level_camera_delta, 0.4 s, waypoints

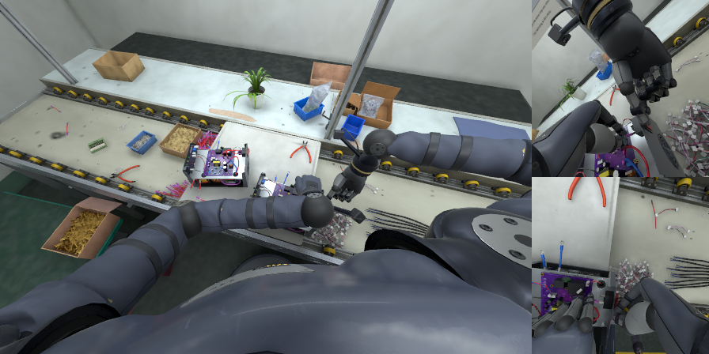R 194 527 222, -60 54 -58, 42 84 34, 0, tips 14 42 124, 17 53 126, 6 44 68, -10 41 60, -22 40 55. L 137 546 244, -4 100 9, -23 8 -97, 0, tips 14 -40 126, 17 -54 126, 6 -46 62, -10 -42 56, -22 -42 51. Base. Head -13 60. Camera 731, 0 86 51, 100 0 0

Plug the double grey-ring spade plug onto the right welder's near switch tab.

R500500500t500503499i500496499m500500500r500500499l500500500 L501501500t502484494i502516494m500500500r500500500l500500500
